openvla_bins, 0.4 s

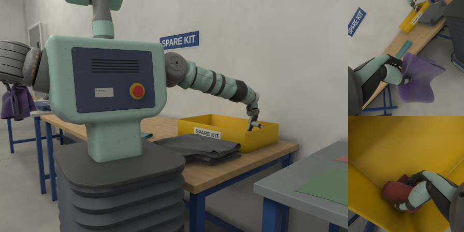R 439 104 1279, 55 74 -40, -38 64 66, 50, tips 12 9 104, 18 71 105, 4 72 105. L -671 -100 1054, 0 99 16, -76 11 -64, 7, tips 11 -35 104, 19 -56 105, 2 -52 111. Base. Camera 349, 0 -99 -16

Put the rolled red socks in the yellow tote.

126 124 131 128 128 128 125 129 136 127 128 123 128 128 124 128 128 128 128 128 128 128 0 128 128 128 128 128 128 128 128 128 128 128 128
